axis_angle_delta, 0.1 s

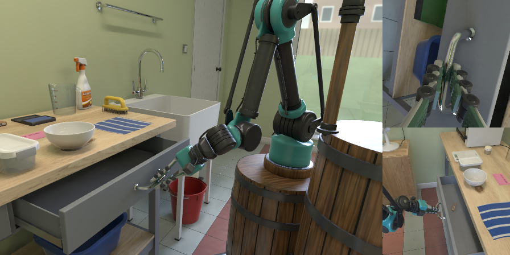R 152 537 54, 33 69 -64, 48 46 74, 11. Camera -598 694 465, 91 -32 -28, -32 -95 5

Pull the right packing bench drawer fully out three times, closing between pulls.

position: -4.1 -3.9 0.0; rotation: -0.82 0.51 0.27 3.7; gripper: 0.0
